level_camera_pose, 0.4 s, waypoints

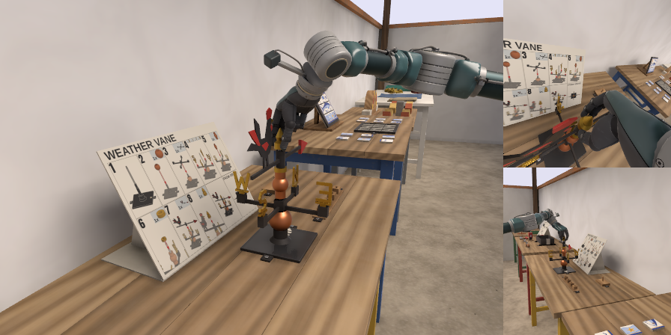R 63 172 795, -22 98 -3, -23 -2 97, 22, tips 14 28 124, 24 65 126, 6 65 126, -10 41 57, -21 40 52. Base. Camera 429, -1 28 96, 100 2 0
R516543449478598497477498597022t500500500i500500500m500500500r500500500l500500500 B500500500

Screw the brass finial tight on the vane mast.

R516543449487598483416499555029t500494500i500506500m500505500r500499501l500500501
